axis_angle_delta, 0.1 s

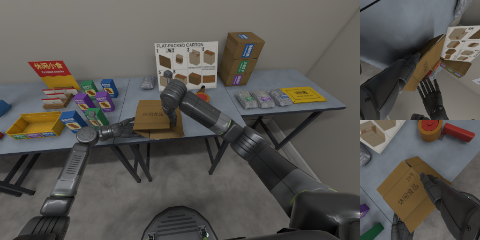R 531 55 924, 22 76 -61, 33 -65 -68, 30, tips 55 104 74, 26 142 98, 5 155 99, -18 147 95, -41 123 83. L 526 127 911, 21 -92 33, -44 22 87, 30, tips 55 -104 74, 27 -144 96, 3 -154 101, -17 -145 98, -40 -123 85. Base. Head -6 46. Camera 95 -7 1372, 66 -7 -75, -11 -99 1

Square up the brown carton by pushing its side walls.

right position: 0.0 0.3 -0.1; rotation: 0.98 -0.02 0.19 0.8; gripper: 2.9; thumb: 0.0 0.0 0.0; index: 0.0 0.1 -0.1; middle: 0.0 -0.4 0.5; ring: 0.0 -0.4 0.5; little: 0.1 -0.1 0.3
left position: -0.1 0.0 0.0; rotation: -0.99 -0.11 0.00 2.1; gripper: 2.9; thumb: 0.1 0.0 0.0; index: 0.0 0.0 0.0; middle: 0.0 0.1 0.2; ring: -0.2 0.0 0.0; little: 0.0 0.0 0.0
base: 0.0 0.0 0.0
